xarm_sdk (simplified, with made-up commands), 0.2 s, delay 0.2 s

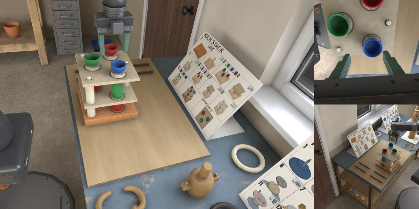R 478 105 310, 0 0 -100, 99 17 1, 67. Base. Camera 386 -615 724, 27 70 -66, 96 -25 13
arm.set_servo_cartesian([477.8, 105.3, 310.3, 179.7, -0.2, 99.5])
arm.set_gripper_position(516)
base.move(0.0, 0.0, 0.0)

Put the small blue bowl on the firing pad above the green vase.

arm.set_servo_cartesian([388.1, 95.4, 335.2, 179.8, -0.2, 99.6])
arm.set_gripper_position(621)
base.move(-0.1, 0.0, 0.0)
